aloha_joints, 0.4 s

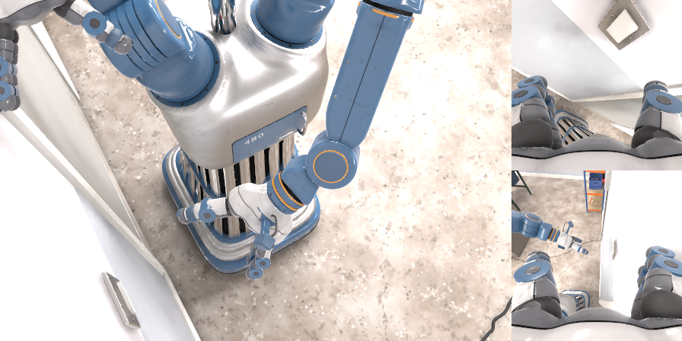R joints 6 -62 -1 124 -3 57 69, 191 -298 1492, 87 3 -50, 3 -100 -1, 115, tips 0 -72 116, 15 70 117, -15 70 117. L joints -32 38 -1 109 67 32 18, 396 -213 1211, 0 -81 -59, -71 -41 57, 115, tips 0 72 115, 15 -70 117, -15 -71 117. Torso joints 325. Camera 580 -264 2023, -30 17 -94, 49 87 0
[-0.562, 0.662, -0.010, 1.901, 1.164, 0.554, 0.321, 1.00, 0.000, 0.072, 0.115, 0.015, -0.070, 0.117, -0.015, -0.071, 0.117, 0.113, -1.090, -0.026, 2.156, -0.051, 1.003, 1.210, 1.00, 0.000, -0.072, 0.116, 0.015, 0.070, 0.117, -0.015, 0.070, 0.117, 0.325]

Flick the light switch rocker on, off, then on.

done
